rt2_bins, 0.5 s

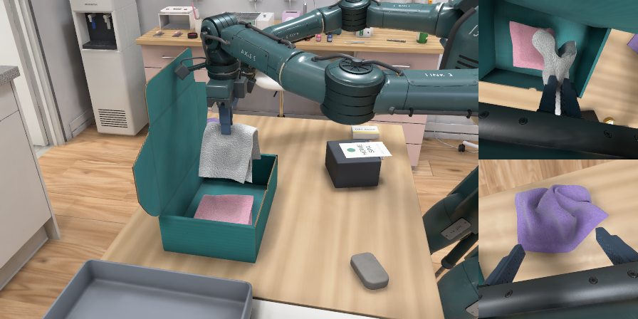R 679 -201 904, 35 -1 -94, -1 -100 0, 110. L 598 130 1006, 0 -5 -100, 1 -100 5, 8. Base. Camera 371 948 1411, 21 -84 -50, -97 -22 -3

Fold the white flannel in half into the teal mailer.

0 128 128 128 128 128 128 0 132 131 98 116 129 128 245 128 128 128
